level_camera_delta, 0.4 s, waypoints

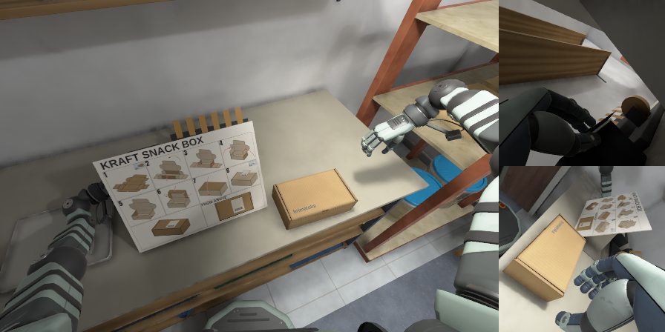R 378 477 425, 0 100 0, -99 0 -12, 37, tips 13 14 104, 18 64 105, 4 64 105, -10 64 102. L -372 597 428, 67 47 58, -35 88 -31, 5, tips 13 -31 105, 20 -50 106, 6 -48 106, -9 -34 56. Base. Head -2 52. Camera 674, 0 79 61, 100 0 0

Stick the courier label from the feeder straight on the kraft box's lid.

R500500500500500500501t500500500i500500500r500500500 L500500500500500500495t500492498i500506500m500506499r500501500 B500500500
